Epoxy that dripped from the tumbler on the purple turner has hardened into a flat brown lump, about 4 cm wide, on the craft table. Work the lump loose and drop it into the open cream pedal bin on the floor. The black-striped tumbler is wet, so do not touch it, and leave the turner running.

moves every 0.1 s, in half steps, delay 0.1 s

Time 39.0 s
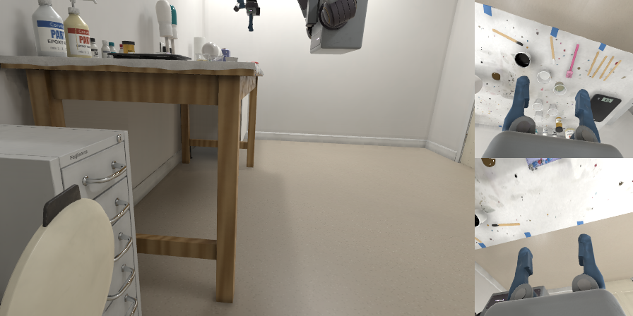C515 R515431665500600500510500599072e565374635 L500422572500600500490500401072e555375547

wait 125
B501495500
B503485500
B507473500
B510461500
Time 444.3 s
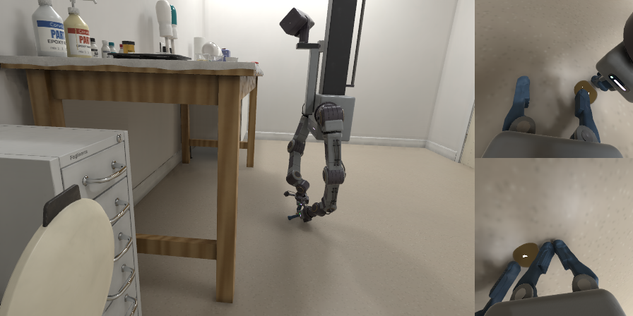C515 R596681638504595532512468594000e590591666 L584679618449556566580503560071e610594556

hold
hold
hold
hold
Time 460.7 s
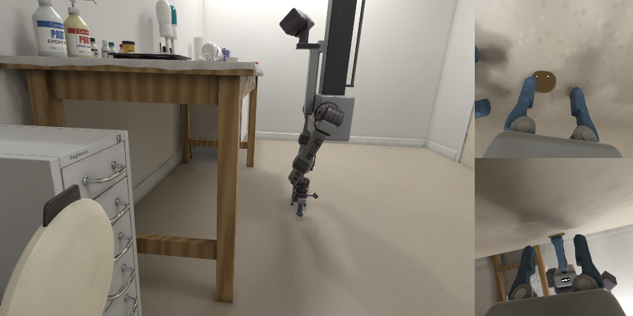C515 R597676647489555417599500487060e614587709 L594679626498600491487491401054e581590582

hold
hold
hold
hold
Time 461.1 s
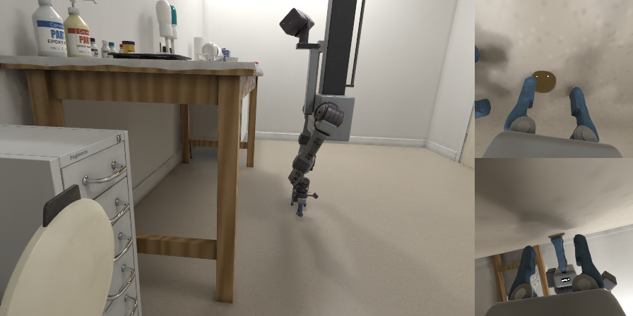C515 R597676647489555417599500487060e614587709 L594679626498600491487491401054e580590581

hold
L499498482494500499505
L501492489496500500500
L501492503507500499500
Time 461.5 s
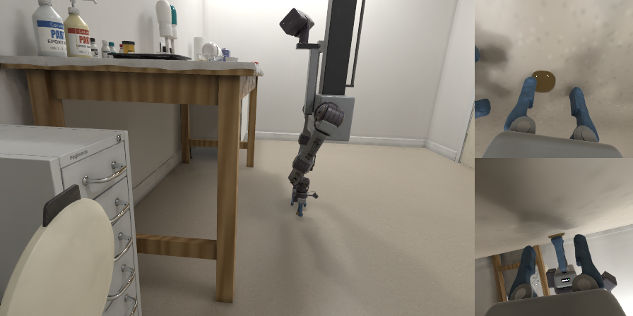C515 R597676647489555417599500487060e614587709 L594678625499600490486490401052e580590581

L502496521517500497500
L501498527519500498500
hold
L501500507
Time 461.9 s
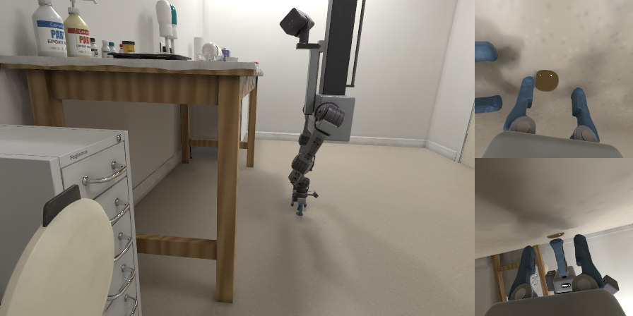C515 R597676645489554417599500487060e614587709 L595678627500600498486498401059e579590580

hold
hold
hold
hold
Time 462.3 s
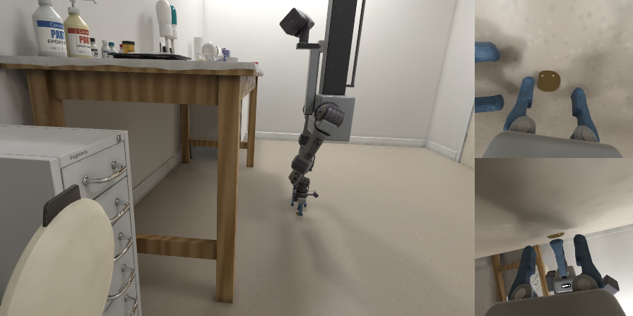C515 R597676645489554417599500487060e614587709 L595678627499600499486499401059e579590580

hold
hold
hold
hold
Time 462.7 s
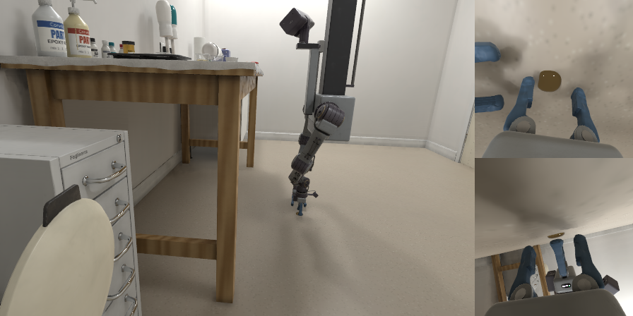C515 R597676646489554417599500487060e614587709 L595678628500600499486499401059e579590580

hold
hold
hold
hold
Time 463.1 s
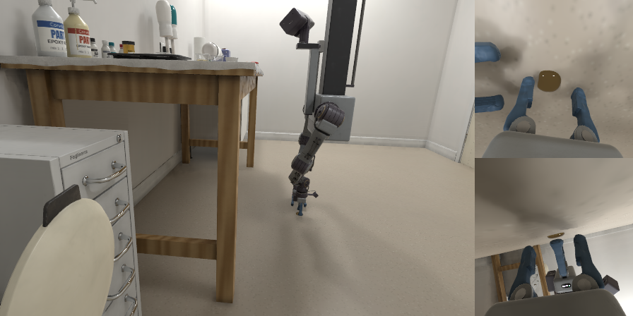C515 R597676645489554417599500487060e614587709 L595678628500600499486499401059e579590580

hold
hold
hold
hold
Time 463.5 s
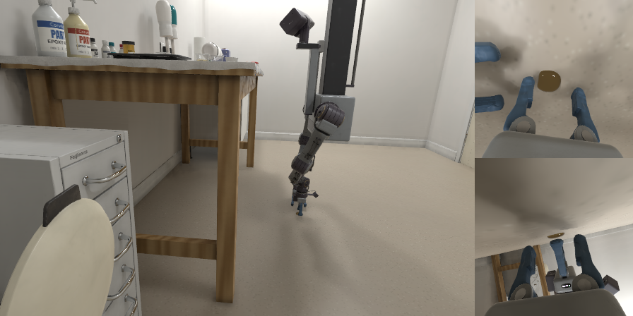C515 R597676645489554417599500487060e614587709 L595678628500600499486499401059e579590580

hold
hold
L500504500496498500500
L501508498491496500500
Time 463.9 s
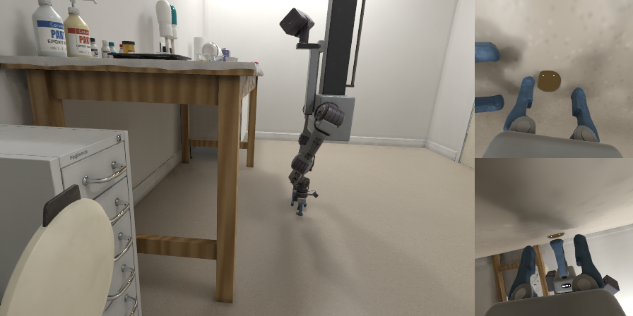C515 R597676645489554417599500487060e614587709 L595678628500600499486499401059e579590580

L501512498488494501500
L500512496e518502513
L500508491496498500500e510504498
L499506484
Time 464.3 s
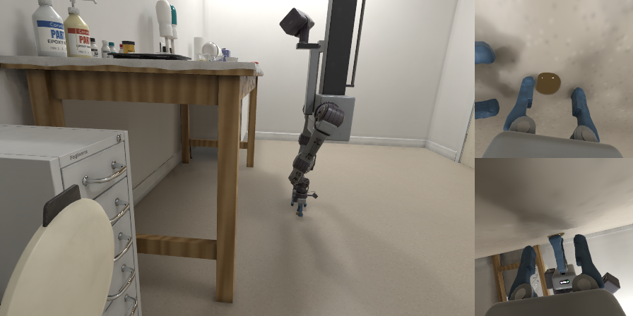C515 R597676646489554417599500487060e614587709 L595680627499600493489493401059e581589583

L498504481
L497502483
hold
hold
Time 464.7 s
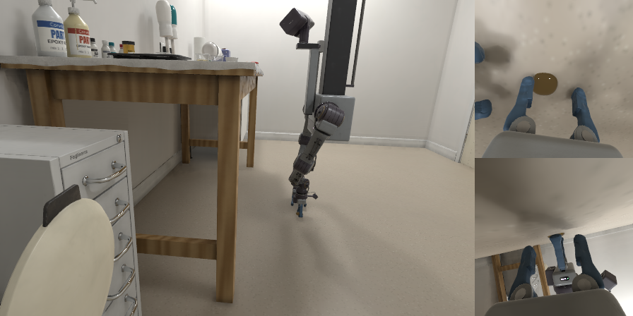C515 R597676646489555417599500487060e614587709 L595680626500600494489494401060e581590581

hold
hold
hold
hold
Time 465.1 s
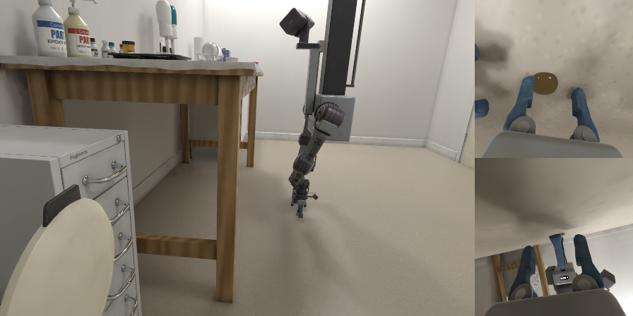C515 R597676645489554417599500487060e614587709 L594680624499600493489493401059e581590580

hold
R500500500
hold
hold
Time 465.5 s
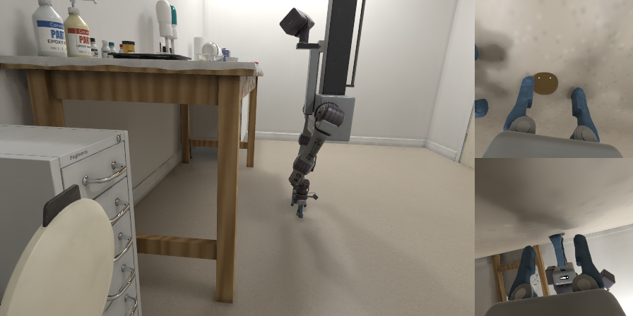C515 R597676645489554417599500487060e614587709 L594680624499600493489493401059e581590580

hold
hold
hold
hold
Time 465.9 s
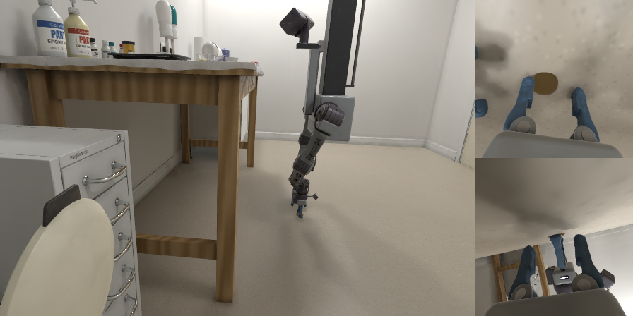C515 R597676646489554417599500487060e614587709 L594680624499600493489493401059e581590580

hold
hold
hold
hold
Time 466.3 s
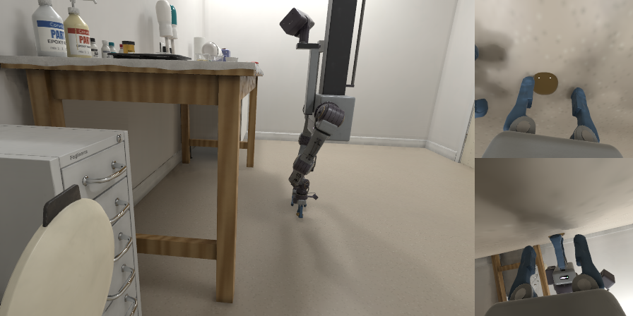C515 R597676646489554417599500487060e614587709 L594680624499600493489493401059e581590580

hold
hold
hold
hold
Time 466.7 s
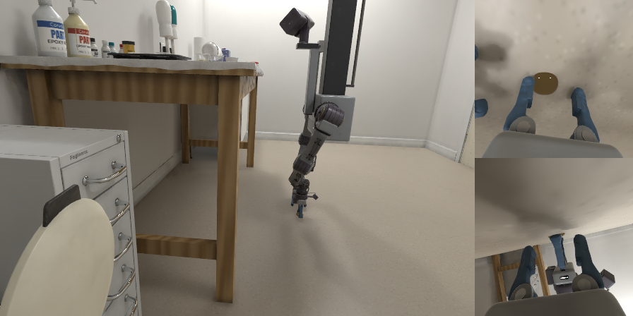C515 R597676645489554417599500487060e614587709 L594680624499600493489493401059e581590580

hold
hold
hold
hold
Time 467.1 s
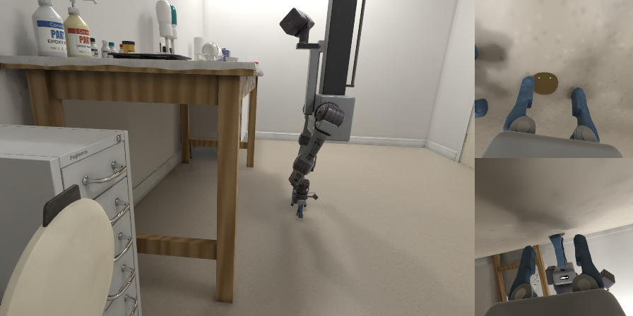C515 R597676646489554417599500487060e614587709 L594680624499600493489493401059e581590580

hold
hold
hold
hold
